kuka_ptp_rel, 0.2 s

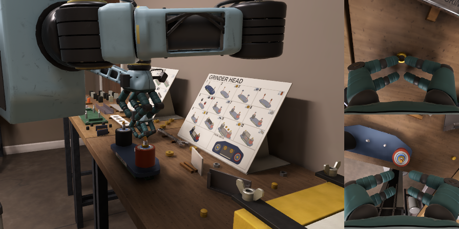R joints 94 41 -88 142 -84 90 10, 269 -91 165, 0 0 -100, 2 -100 0, 23, tips 19 -20 109, 19 20 109, -19 20 109, -19 -19 109. L joints 84 43 -107 92 -96 69 -38, 491 202 -2, 0 0 -100, 2 -100 0, 9, tips 19 12 110, 19 -13 110, -19 -12 109, -19 12 109. Torso joints 734. Base. Camera -129 -654 334, 66 72 -21, 74 -67 3

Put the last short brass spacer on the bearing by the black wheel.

L: GRIP(10.3)
L: SET_thumb({thumb_x 0.0, thumb_y 2.7, thumb_z 0.1})
L: SET_index({index_x 0.0, index_y -2.5, index_z 0.0})
L: SET_middle({middle_x 0.0, middle_y 2.8, middle_z 0.0})
L: SET_ring({ring_x 0.0, ring_y -2.8, ring_z 0.0})
